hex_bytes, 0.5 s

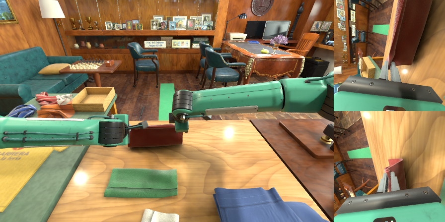R 53 413 535, 0 83 55, 4 55 -83, 10. L -168 416 524, -1 57 82, 3 82 -57, 8. Base. Head 0 32. Camera 1325, 0 53 85, 100 0 0

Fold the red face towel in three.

8166767A36B57F8816ED680565E8295767E27F2EF9800800800800800
